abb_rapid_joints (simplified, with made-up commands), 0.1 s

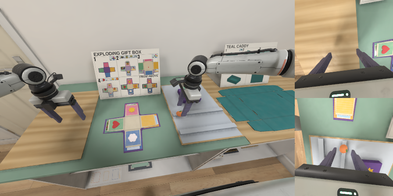R joints 106 49 -118 101 97 -73 -36, 469 -262 61, 1 0 -100, 99 -10 1, 62. L joints 84 53 -88 89 87 -87 34, 507 314 64, 0 0 -100, -4 -100 0, 104. Torso joints 384. Base. Head -10 45. Camera 150 -14 505, 70 -12 -71, -17 -98 0
T_ROB_R: MoveAbsJ [105.5,48.9,-117.7,100.9,96.9,-72.5,-35.7], v10, fine, tool0;
T_ROB_R: g_MoveTo 61.9;
T_ROB_L: MoveAbsJ [84.4,52.7,-88.4,89.0,86.5,-87.0,34.3], v10, fine, tool0;
T_ROB_L: g_MoveTo 103.6;
Set_torso [383.7];
Set_base [0.0,0.0,0.0];
Set_head [-10.0,45.0];

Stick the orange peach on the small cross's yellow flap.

T_ROB_R: MoveAbsJ [104.5,48.7,-117.9,100.6,96.2,-71.7,-37.1], v40, fine, tool0;
T_ROB_L: MoveAbsJ [84.4,52.6,-88.4,88.9,86.5,-87.0,34.3], v10, fine, tool0;
